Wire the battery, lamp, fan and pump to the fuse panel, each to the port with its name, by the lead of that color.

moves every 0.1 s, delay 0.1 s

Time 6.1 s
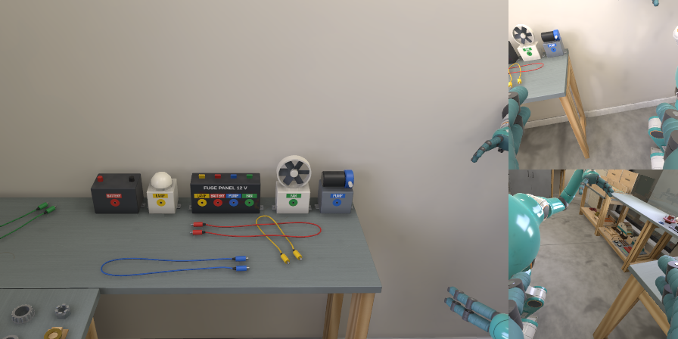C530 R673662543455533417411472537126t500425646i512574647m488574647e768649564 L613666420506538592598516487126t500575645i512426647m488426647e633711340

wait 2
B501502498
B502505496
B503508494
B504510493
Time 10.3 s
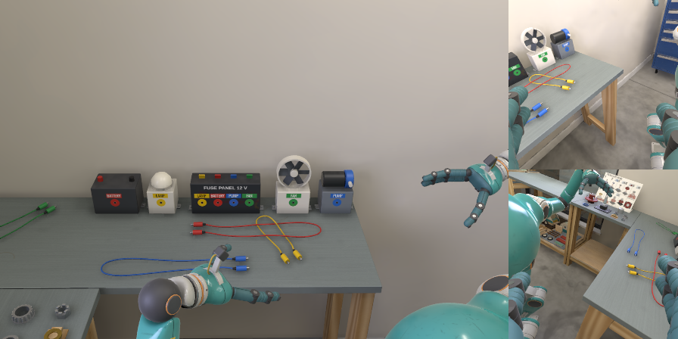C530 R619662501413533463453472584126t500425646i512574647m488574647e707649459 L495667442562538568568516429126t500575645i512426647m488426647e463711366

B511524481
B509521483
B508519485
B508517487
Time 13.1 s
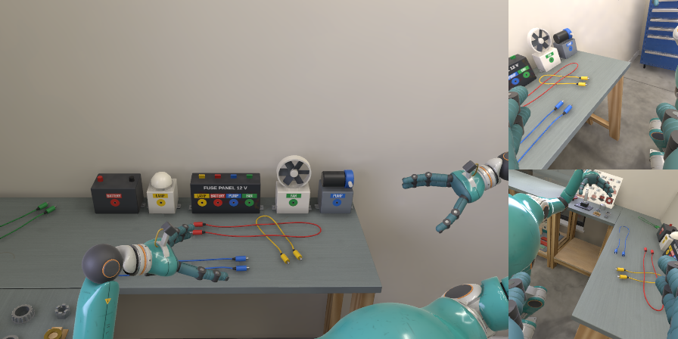C530 R604662496409533477467472590126t500425646i512574647m488574647e683649441 L472666457572538558557516419126t500575645i512426647m488426647e427711388

B505510492
B505510493
B504510493
B504509492
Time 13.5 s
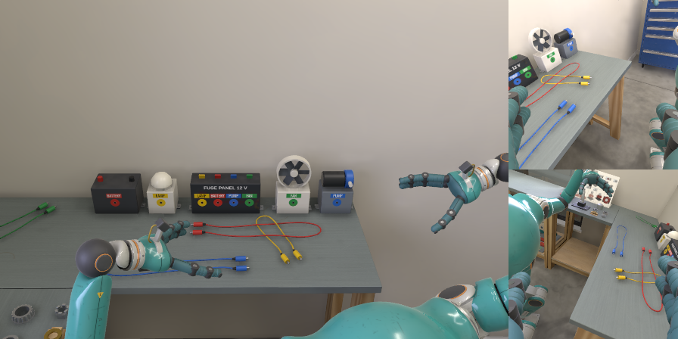C530 R601662496408533479469472591126t500425646i512574647m488574647e680649439 L469667460574538556555516418126t500575645i512426647m488426647e422711392

B504509493
B504509493
B504509493
B504508494
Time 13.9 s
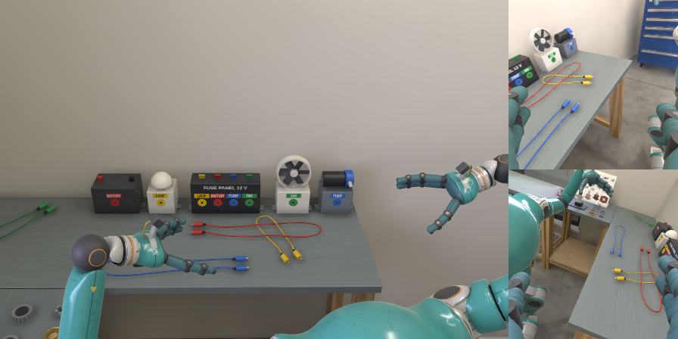C530 R599662496408533481471472592126t500425646i512574647m488574647e676649437 L466667463575538555553516417126t500575645i512426647m488426647e418711395

B503507495
B503507495
B503507495
B502506495
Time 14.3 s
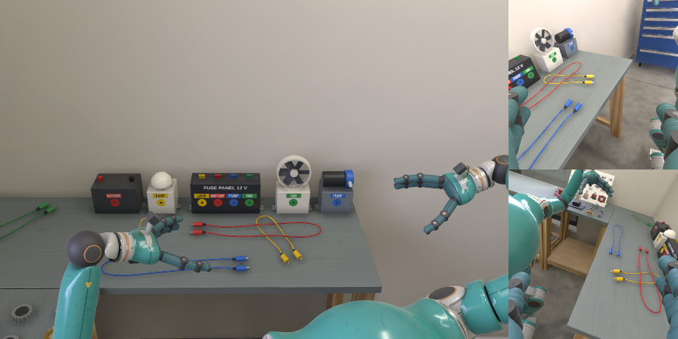C530 R597662496407533482473472592126t500425646i512574647m488574647e673649435 L464666465576538553552516416126t500575645i512426647m488426647e414711398

B502505496
B502504497
B501503498
B501502498
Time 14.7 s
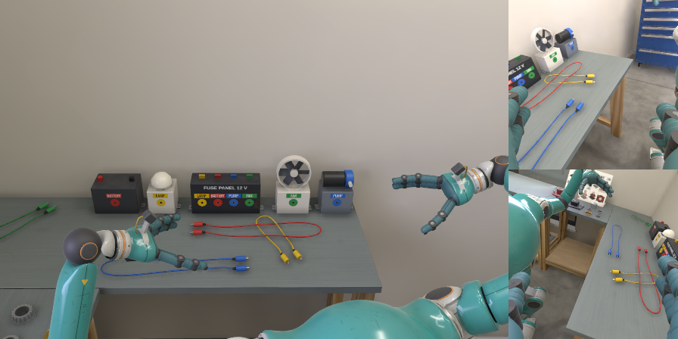C530 R596662495407533483474472592126t500425646i512574647m488574647e671649434 L462667466576538553551516415126t500575645i512426647m488426647e412711401

hold
hold
hold
hold
hold
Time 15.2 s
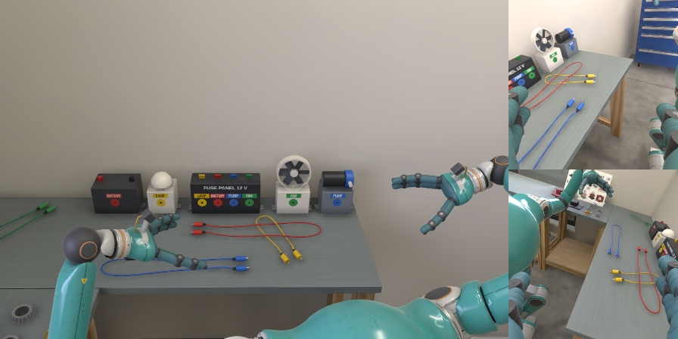C530 R596662495407533484474472592126t500425646i512574647m488574647e671649434 L462667466576538552550516415126t500575645i512426647m488426647e411711401

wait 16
Le500503506
Le501507515
Le501510521
Le501509522
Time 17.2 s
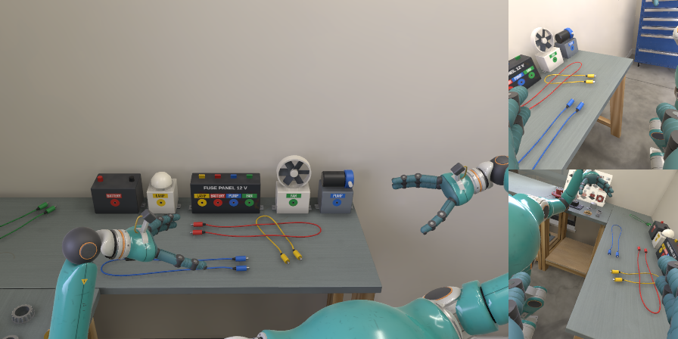C530 R596662495407533484474472592126t500425646i512574647m488574647e671648434 L462666466576537552550516415126t500575645i512426647m488426647e412713404

L500500501e502509524
L501499501e503508525
Le504508526
Le505507528
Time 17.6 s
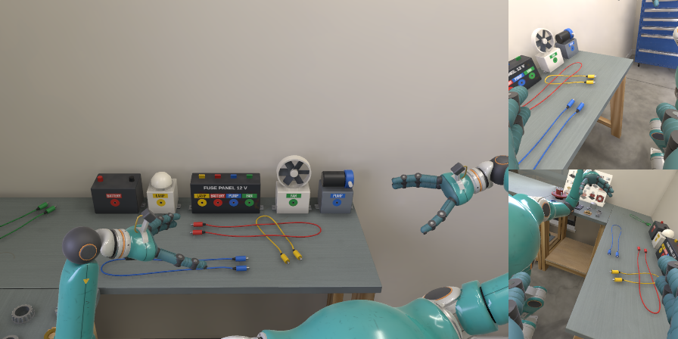C530 R596662495407533484474472592126t500425646i512574647m488574647e671649434 L462666466576537553551516415126t500575645i512426647m488426647e413718417

L500501501e506505528
R500500500500499501500t500506500i500494500m500494500 L500499501499500501500t500494500i500506500m500506500e505501524
R498499501500497502500t500512500i500488500m500488500 L497494501498500502500t500488500i500512500m500512500e499490507
R496499503501493505500i500489500m500489500 L493490502495499505500t500488500i500512500m500512500e492476491
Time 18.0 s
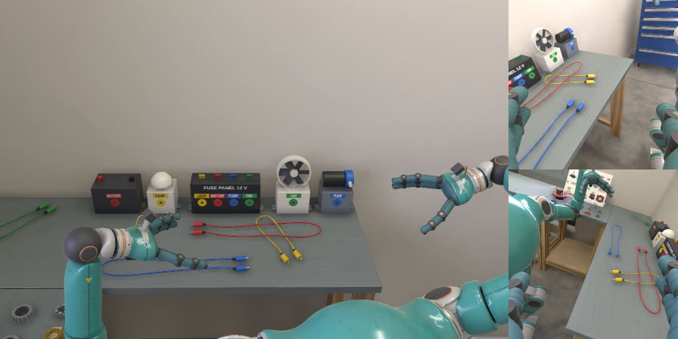C530 R596662495407533483473472592126t500426646i512572647m488572647e671649434 L462666466576538553551516415126t500574646i512427647m488427647e415719426

R491500506503487508500t500510499i500490499m500490499 L487490505487497509500t500490500i500511500m500511500
R486504508506482509500t500507500i500489500m500489500 L481490509479494512500t500493500i500511500m500511500
R479512510510477506500t500506500i500489500m500489500 L473493510473489515500t500495500i500511500m500511500
R473517509514475504500t500506500i500488500m500488500 L466497508471485517500t500495500i500511500m500511500
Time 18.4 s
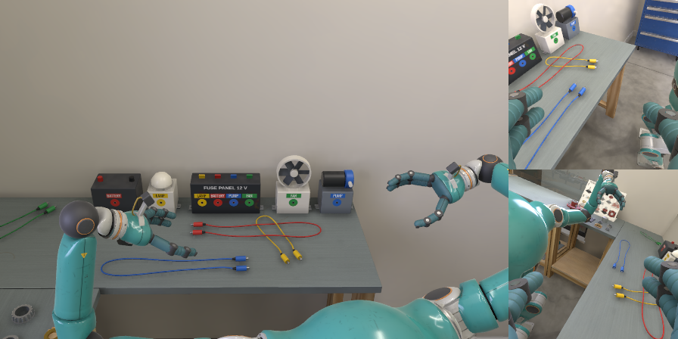C530 R592662497409525468460465585101t500440646i512558647m488558647e674655448 L456663469568556547553506415101t500560646i512442647m488442647e411702420

R471518508517477503500t500506500i500489500m500489500 L463503505475483519500t500494500i500511500m500511500
R472515506518480503500t500507500i500489500m500489500e485551571 L465507501480484520500t500493500i500511500m500511500
R479510504513487502500t500508500i500488500m500488500e484533547 L479506501487491516500t500492500i500511500m500511500
R488505501507493501500t500509500i500488500m500488500e489513522 L491504501494497510500t500491500i500512500m500512500e510473485
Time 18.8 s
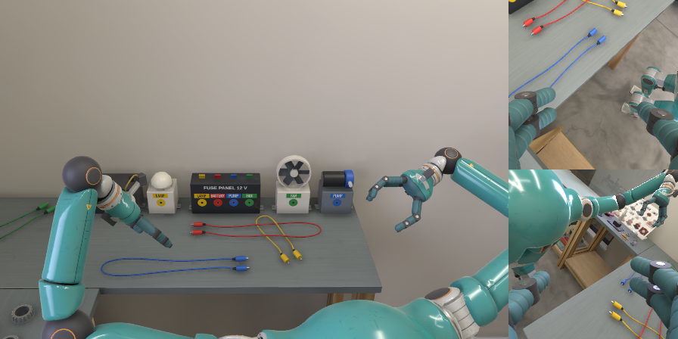C530 R581669500423532444437445555081t500447646i512544647m488544647e673675481 L441664471538587532572494431081t500553646i512455647m488455647e414673407

R494502500503497501500t500509500i500488500m500488500 L494504498498499505500t500491500i500512500m500512500e507484484
R495501500503497501500t500509500i500488500m500488500 L492504495499498504500t500491500i500512500m500512500e506489483
R494502501503497500500t500509500i500494500m500494500 L491505496498498504500t500492500i500511500m500511500e505493488
R494502501503497500500t500511500i500494500m500494500 L492504498498499504500t500489500i500506500m500506500e503495494
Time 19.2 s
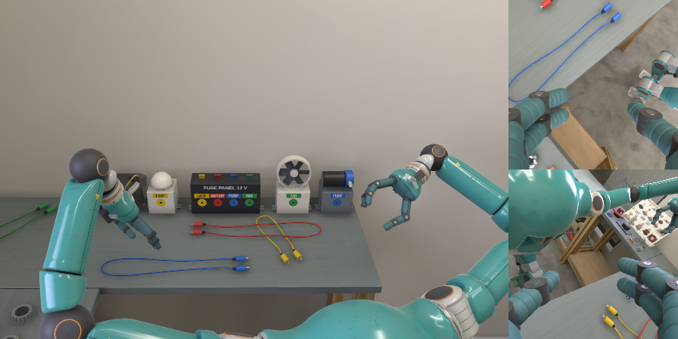C530 R577671501428536441434440545057t500457646i512531647m488531647e669679488 L436666470528592528575498434057t500543646i512469647m488469647e417665400

R494502500503497501500t500512500i500496500m500496500 L493504499498500505500t500488500i500504500m500504500e503495496
R495502500503497501500t500512500 L494504498499500505500t500488500e503495496
R495503501504497500500t500508498i500492498m500492498 L495504498498499504500t500496499i500504499m500504499e504494495
R494502501504497500500t500503500i500499500m500499500 L494503498498499504500t500489496i500510497m500510497e504494495
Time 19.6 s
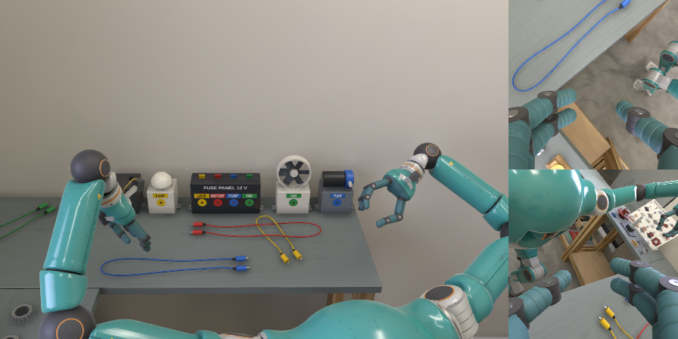C530 R574672501430538439432438539038t500470646i512525647m488525647e666681492 L433668469521594526576501434038t500530646i512475647m488475647e419662398

R494502500503497501500t500502500 L494504498498499505500t500497500i500500499m500500499e504494496
R494502500503497501500 L494503498498499505500i500497501m500497501e504495495
R495501500503497500500 L494503498498500504500e504494496
R487504501508493501500 L488510493496499510500e504495491
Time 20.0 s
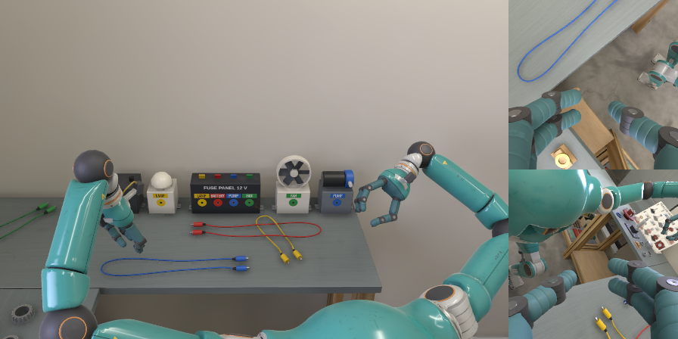C530 R572673501433541438431435531032t500475646i512523647m488523647e662683497 L430670468513596523576505435030t500525646i512477646m488477646e421659396

R473508501516486503500 L476521485493498520500e508494482
R462509500521481504500 L469528478492498523500e512492472
R459508498523480504500 L468530475494498519500
R460506496524480505500 L473527476497499512500
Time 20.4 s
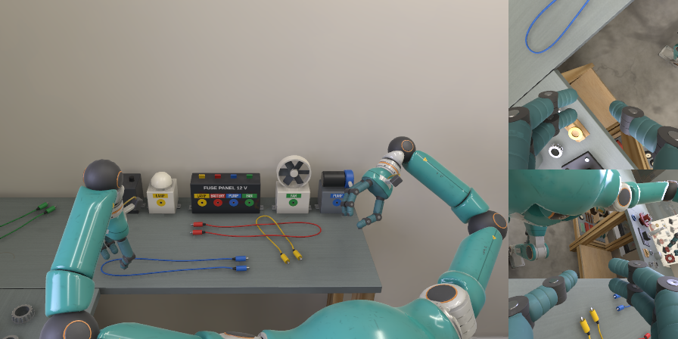C530 R562676502444552436429429505032t500475646i512524647m488524647e649686508 L420678462490598514575517436032t500525646i512476647m488476647e424657389

R461506495523481505500 L479523479498500506500
R460506495523481505500 L485517485499500503500
R460505494523480505500 L491511491
R460504492523480505500 L495505495
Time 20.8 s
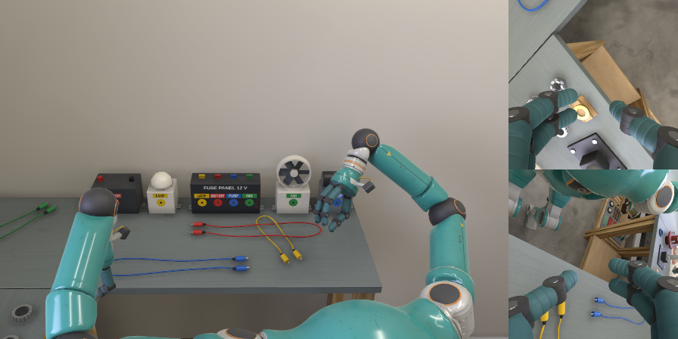C530 R545679500458570443440431459032t500475646i512524647m488524647e627683518 L410688453478597511573524436032t500525646i512476647m488476647e430656377

R460504491523480504500
R461503490523480504500 L500500500
R461503488523479505500e459478495
R462504487523479504500e463475491
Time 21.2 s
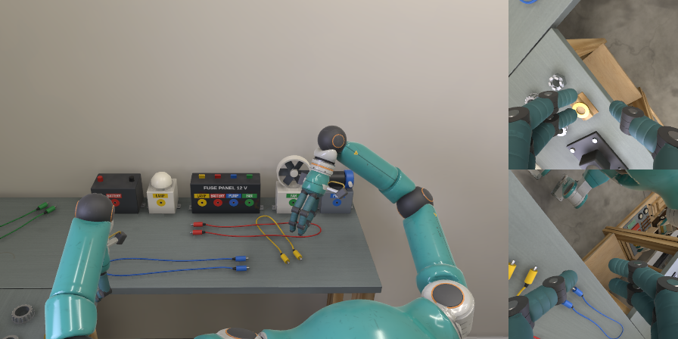C530 R526682497471587461467452419032t500475646i512524647m488524647e601673520 L409689452478597511573524436032t500525646i512476647m488476647e430655375

R463504486522479504500e463477489
R463505485522479503500e465475486
R464504484523478503500e468475484
R467505484522478503500
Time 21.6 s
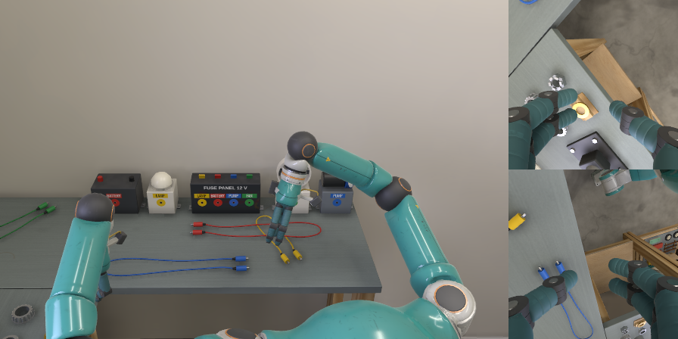C530 R511683492476595480494478403032t500475646i512524647m488524647e589665516 L409689452478597511573524436032t500525646i512476647m488476647e430656375

R471505488520480502500 L500501500
R476505492518483502500
R482505494515486502500
R489504496510489501500
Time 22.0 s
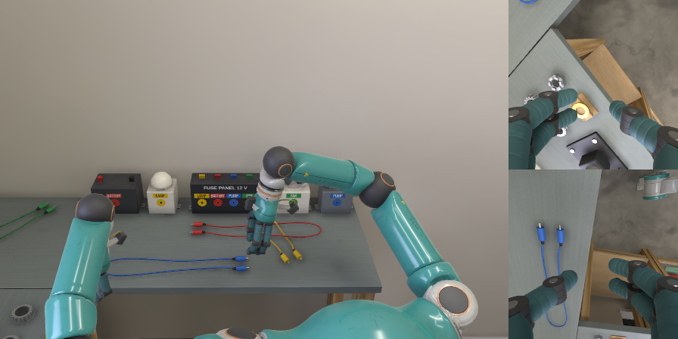C530 R498685488476597503525508403032t500475646i512524647m488524647e576659509 L409689452478597511573524436032t500525646i512476647m488476647e430656375

R494504497506493500500
R497502499503497500500
R499501500
hold
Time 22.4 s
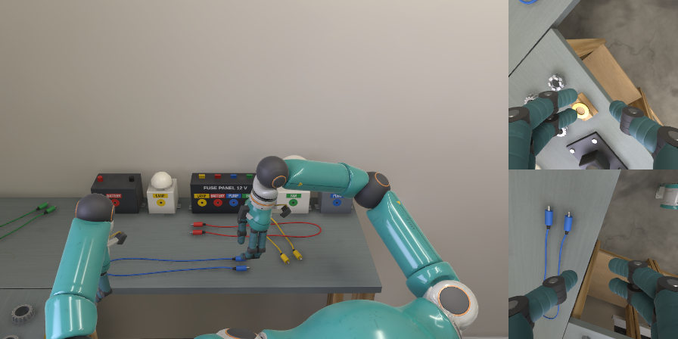C530 R495687487475596510536519409032t500475646i512524647m488524647e573658507 L409689452478597511573524436032t500525646i512476647m488476647e430656375

R500500500
hold
B500501499
B502504497
B504508494
B506512490
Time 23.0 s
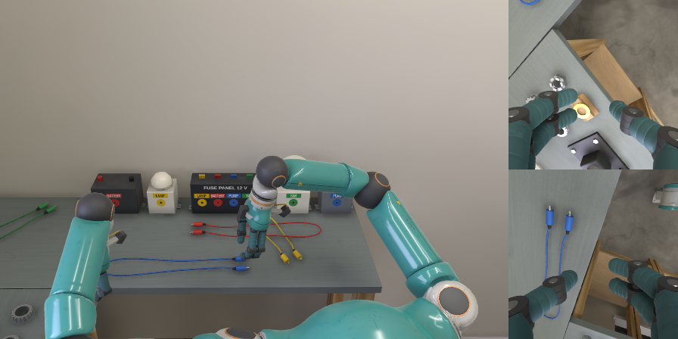C530 R494687487475596511535519408032t500475646i512524647m488524647e573658507 L408689453478597511573524436032t500525646i512476647m488476647e430656376

B507516487
B509520484
B511523482
B513526479
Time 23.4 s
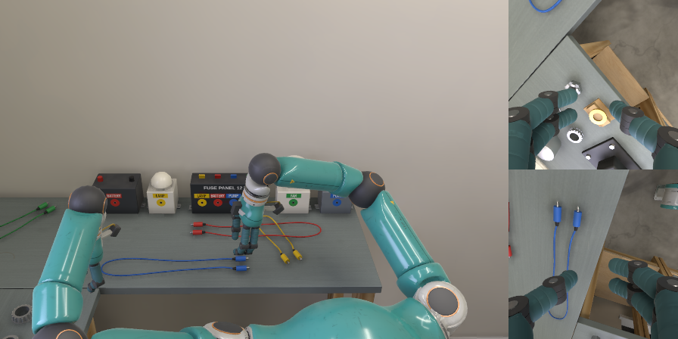C530 R490687491476596512531519407032t500475646i512524647m488524647e569658508 L402689461478597512570524433032t500525646i512476647m488476647e422656382

B514530476
B515532474
B516534473
B517535472
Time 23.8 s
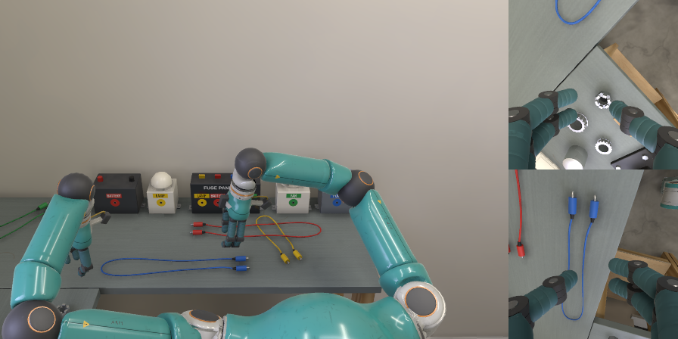C530 R482687499477596513524519405032t500475646i512524647m488524647e564658510 L393689475479597514565524428032t500525646i512476647m488476647e407656394

B518536471
B518537470
B518538469
B518537470
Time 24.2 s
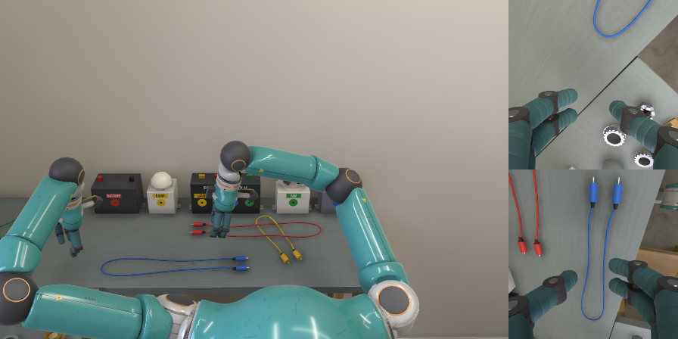C530 R474687509478596515515519403032t500475646i512524647m488524647e556658512 L383689493481597516558524422032t500525646i512476647m488476647e390656411

B518537470
B517536471
B516534472
B515532474
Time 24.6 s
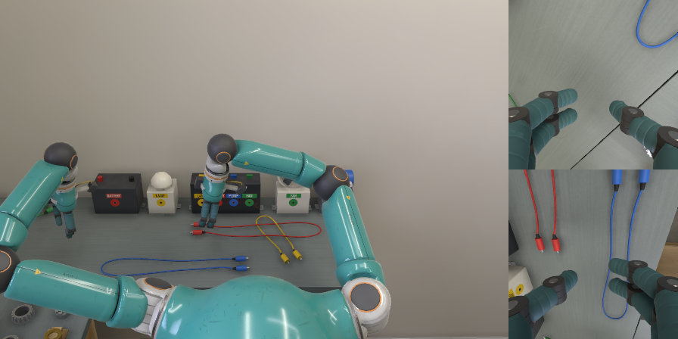C530 R467687519479596517507519402032t500475646i512524647m488524647e549658515 L375689511482597517551524417032t500525646i512476647m488476647e374656430

B515530476
B513527479
B511524481
B509520484
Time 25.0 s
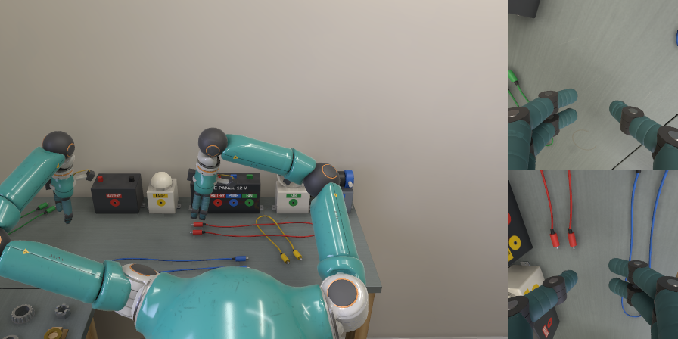C530 R462687528481596519500519402032t500475646i512524647m488524647e543658518 L370690527484597518545524414032t500525646i512476647m488476647e363656446

B508517487
B506513490
B504509493
B502504496
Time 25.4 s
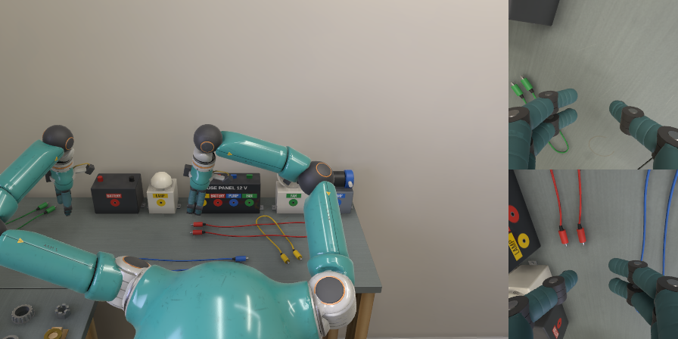C530 R460687533481596519496519402032t500475646i512524647m488524647e540658520 L367690535484597519542524412032t500525646i512476647m488476647e357656455

hold
hold
hold
hold
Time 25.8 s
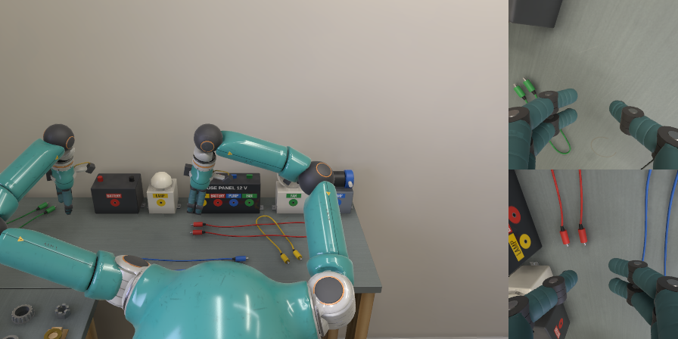C530 R460687533481596519496519402032t500475646i512524647m488524647e540658521 L367689536484597519541524412032t500525646i512476647m488476647e356656457

R500500505499500499500
R500502510498500498500
R499511519496500496500
R498522528493499493500
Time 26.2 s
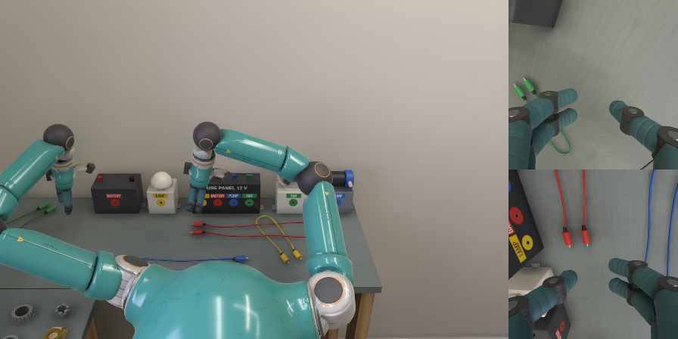C530 R460688536483597517496517402032t500475646i512524647m488524647e539658521 L367689536484597519541524412032t500525646i512476647m488476647e356656457

R498529533491499491500
R498533533491500491500
R498530528493500492500
R499525521495500494500
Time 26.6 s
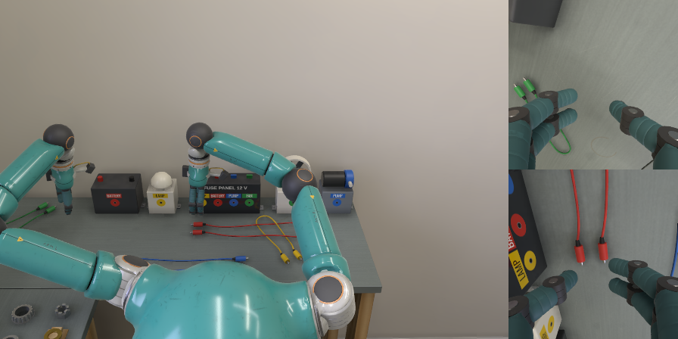C530 R460700549496600504498504400032t500475646i512524647m488524647e530664522 L367689536484597519541524412032t500525646i512476647m488476647e356656457

R500517513
R500511506499500499500
R500505502
hold
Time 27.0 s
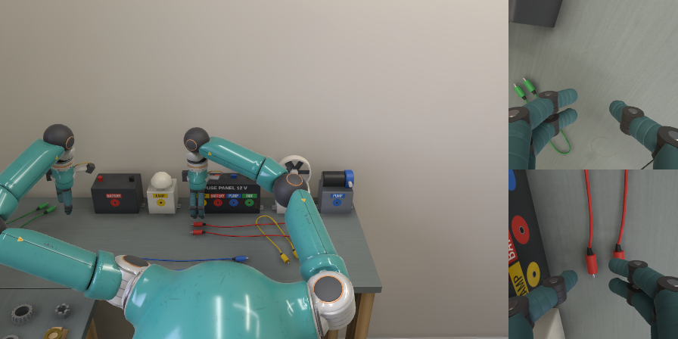C530 R460707554500600499498499400032t500475646i512524647m488524647e524668522 L367689536484597519541524412032t500525646i512476647m488476647e356656457

hold
hold
R500510502500496500500t500503499i500498499m500498499
R500520503500493500500t500508497i500494498m500494498
R500526502500495500500t500503499i500497499m500497499
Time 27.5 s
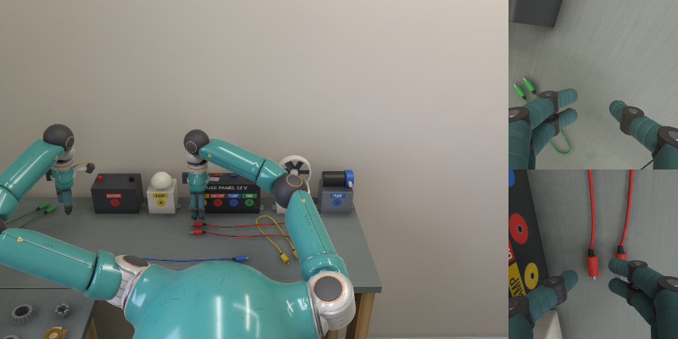C530 R460710555500600500502500400030t500476645i512523646m488523646e524669523 L367689536484597519541524412032t500525646i512476647m488476647e356656457

R499524501t500508498i500494499m500494499
R500518500t500497502i500502501m500502501
R500510500t500503500i500498500m500498500
R500504500t500496502i500502501m500502501
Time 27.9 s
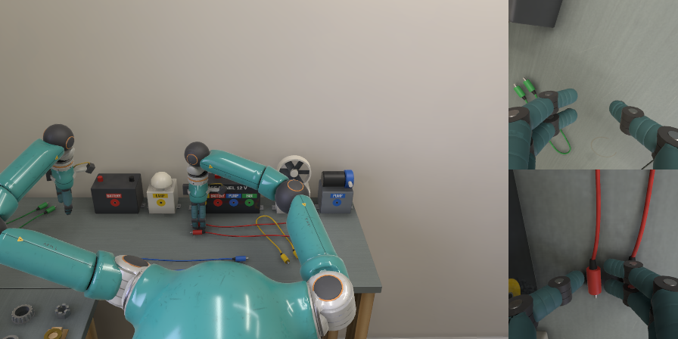C530 R460719555500600500505500400022t500481644i512520646m488520646e526675525 L367689536484597519541524412032t500525646i512476647m488476647e356656457

R500502500t500497501
Rt500496501i500502501m500502501
Rt500496501
Rt500501501i500498501m500497501
Rt500503501i500497501m500496501
Ri500496500
Rt500505500i500495500m500494500
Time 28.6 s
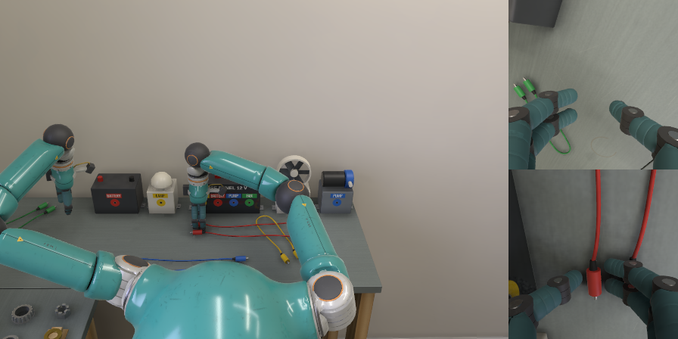C530 R460719555500600500505500400021t500480645i512519647m488519647e526675525 L367689536484597519541524412032t500525646i512476647m488476647e356656457

Rt500505500i500495500m500494500
Rt500505500i500495500m500494500
Rt500505500i500495500m500494500
Rt500501500i500495500m500499500
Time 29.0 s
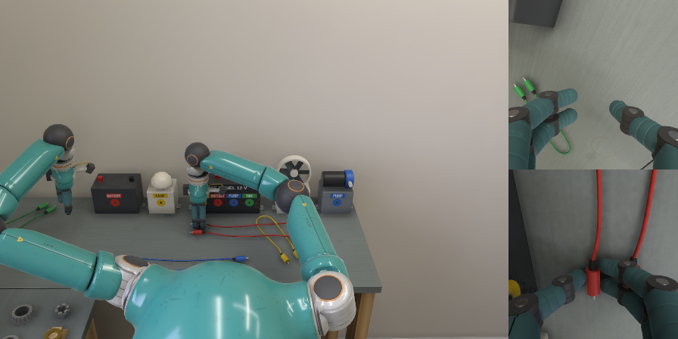C530 R459719555500600500505500400012t500484646i512513647m488514647e526675525 L367689536484597519541524412032t500525646i512476647m488476647e356656457

Rt500502499i500499500m500497499
Rt500509497i500495498m500493497
Rt500516493i500490495m500488495
Rt500520491i500486494m500485494
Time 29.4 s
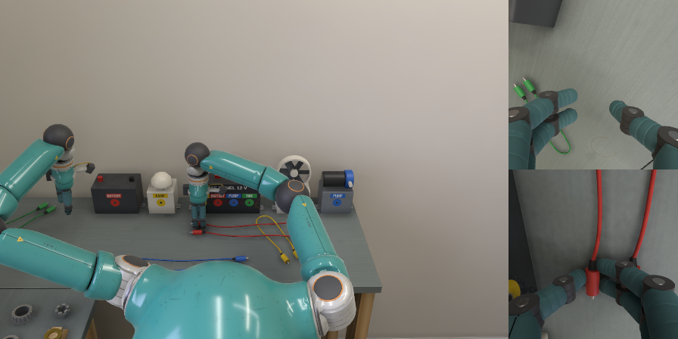C530 R459719555500600500505500400009t500485646i512511647m488512647e526675524 L367689536484597519541524412032t500525646i512476647m488476647e356656457

R500502499500499500500i500487494
R501497498m500485494
R502490496500501500500
R504481490502509503500t500515493i500489495m500487494
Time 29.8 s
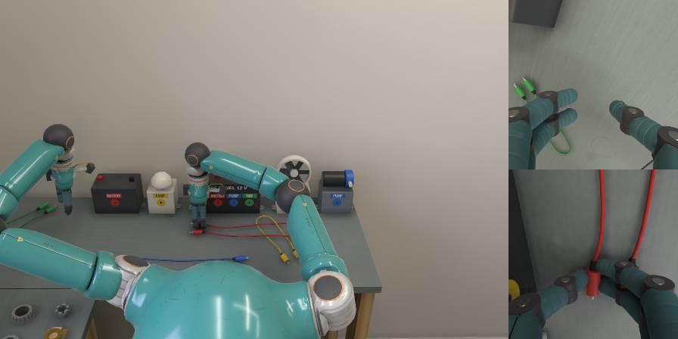C530 R460718555500600500506500400007t500487645i512511646m488512647e526675525 L367689536484597519541524412032t500525646i512476647m488476647e356656457

R507477483503518507500t500512495i500491497m500489496
R511480481501530510500
R512486482499538511500t500513494i500490496m500488495
R513490486495542510500t500512495i500491496m500489496
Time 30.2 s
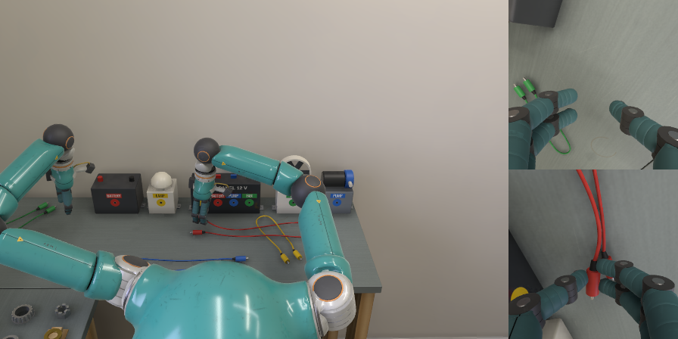C530 R463710548490599505472502404008t500487645i512511647m488512647e536671525 L367689536484597519541524412032t500525646i512476647m488476647e356656457

R513493492492544509500
R513496502491544510500m500489495
R513499510490543510500
R512502516488539509500
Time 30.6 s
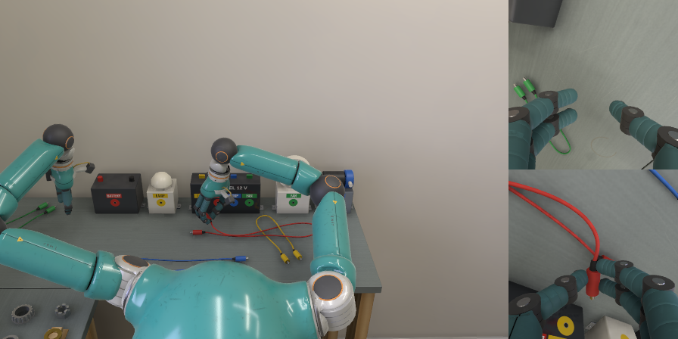C530 R468707546478597506420486441008t500487645i512511646m488512647e549671525 L367689536484597519541524412032t500525646i512476647m488476647e356656457

R510503519486535508500
R508504521487527507500
R507504522490518506500
R504504518494509504500
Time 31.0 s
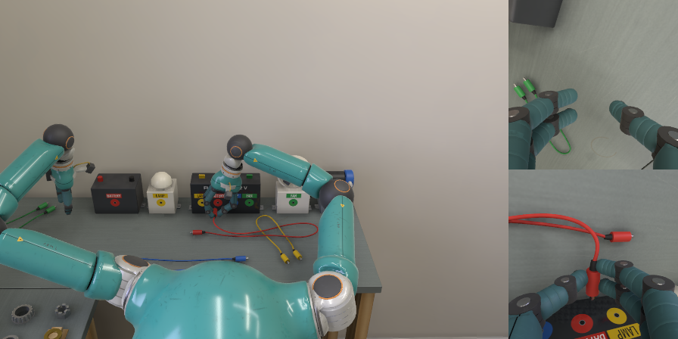C530 R472709554469595501406469487008t500487645i512511646m488512647e555675525 L367689536484597519541524412032t500525646i512476647m488476647e356656457

R502504512497503502500
R500502505
hold
R500500500
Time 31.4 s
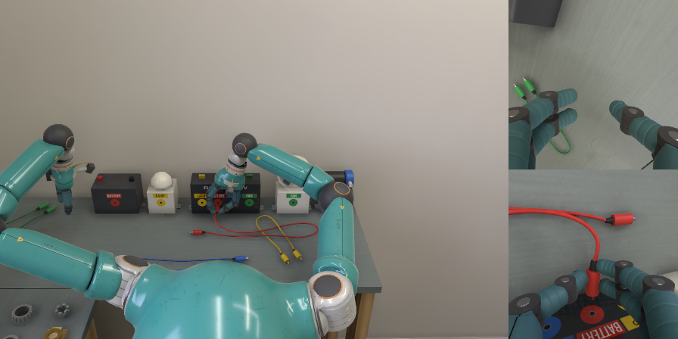C530 R473710558466594499406466494008t500487645i512511646m488512647e555677525 L367689536484597519541524412032t500525646i512476647m488476647e356656457

hold
R500500501501499500500
R501501506502497500500
R501501511502495500500
R501501511501496500500
R500500509
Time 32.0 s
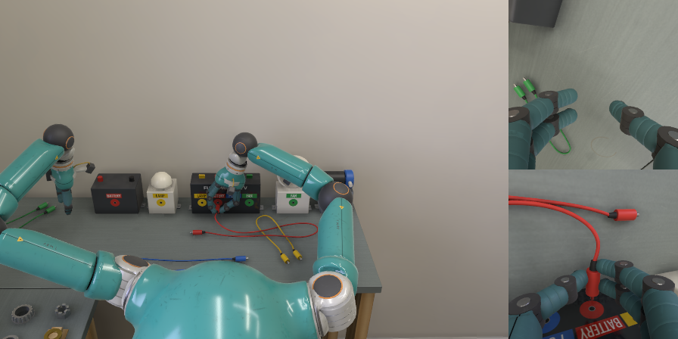C530 R473710561466594499407466488008t500487645i512511646m488512647e554677526 L367689536484597519541524412032t500525646i512476647m488476647e356656457

R500500508
R500500508
R500500508
R501500510t500514494i500489495m500488495
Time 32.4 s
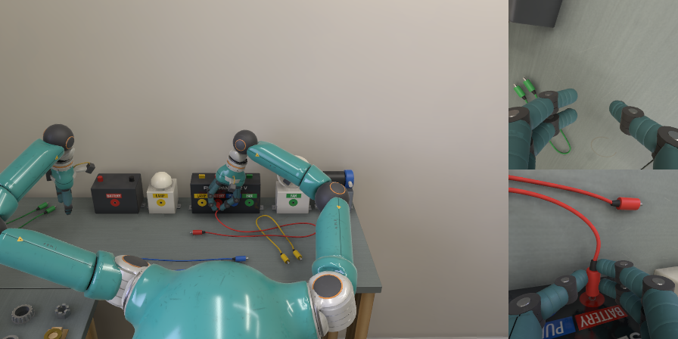C530 R473710564466594498407466487008t500487645i512511646m488512647e553677526 L367689536484597519541524412032t500525646i512476647m488476647e356656457

R502501511t500516493i500487494m500486494
R503501512t500517492i500486493m500485494
R502501509
Rt500517492i500487495
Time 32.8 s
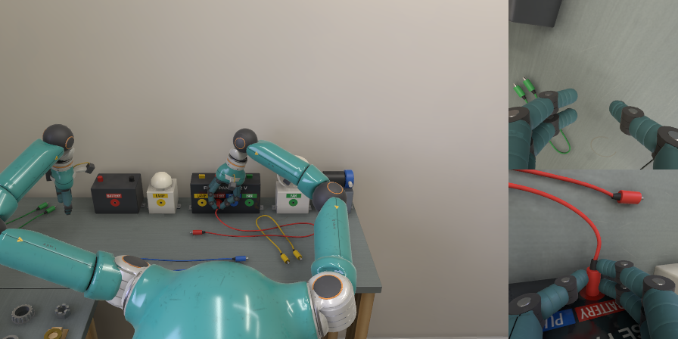C530 R473710566466594497407466487007t500487645i512511646m488512647e551677526 L367689535484597519541524412032t500525646i512476647m488476647e356656457

hold
hold
R501500503
R500500499
